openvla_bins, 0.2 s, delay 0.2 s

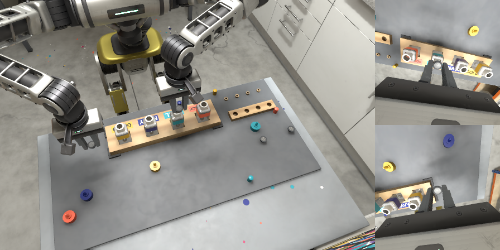R -272 52 710, -2 53 85, -95 26 -18, 23. L -25 -54 746, -1 53 85, -95 26 -18, 23. Base. Camera 763, 2 -53 -85

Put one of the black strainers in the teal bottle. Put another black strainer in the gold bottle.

147 109 132 128 128 128 44 128 127 129 128 128 128 44 128 128 128
